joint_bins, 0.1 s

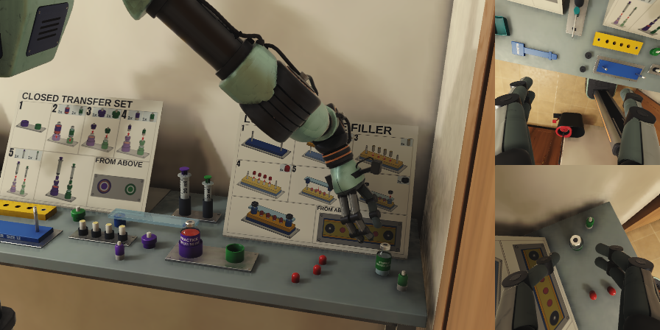R joints -6 49 74 22 -82 -158, 309 -676 98, -23 -45 -86, -88 48 -2, 53, tips 0 -36 146, 12 35 147, -12 34 146. L joints -35 138 120 -67 36 -55, 411 361 316, 0 0 -100, 0 -100 0, 126, tips 0 75 145, 12 -74 147, -12 -74 147. Torso joints 932. Base. Camera -756 -490 604, 94 6 -34, 7 -100 2

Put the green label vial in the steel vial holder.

128 128 127 128 128 128 108 128 128 128 128 128 128 128 128 128 128 128 128 127 128 129 255 128 128 128 128 128 128 128 128 128 128 128 128 128
